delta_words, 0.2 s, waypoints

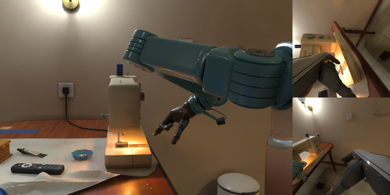R 453 85 890, -72 67 -16, -13 9 99, 96, tips 15 -12 123, 21 106 124, 4 106 125. L 63 257 863, -60 72 -35, 47 -3 -88, 72, tips 15 12 123, 16 -105 124, 6 -44 74. Camera 359, 0 14 99, 100 -1 0

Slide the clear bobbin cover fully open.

R down 1 tipaway 0 L left 3 down 3 near 1 tipnear 1 cw 1 tipleft 2 close 1t500500500i500500500m500500500
